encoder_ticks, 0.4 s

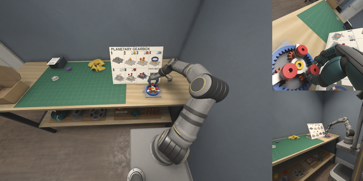R joints 42 36 38 90 18 62 -99, 501 2 65, 0 0 -100, 17 99 0, 19, tips 12 22 104, 21 53 106, 6 54 105. Torso joints 450. Base. Camera 15 155 615, 61 -2 -79, -4 -100 0
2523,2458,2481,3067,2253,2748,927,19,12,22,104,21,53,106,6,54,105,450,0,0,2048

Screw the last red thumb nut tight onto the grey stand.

2477,2210,2409,3371,2402,2309,1380,4,15,34,101,19,48,104,6,50,103,450,0,0,2048
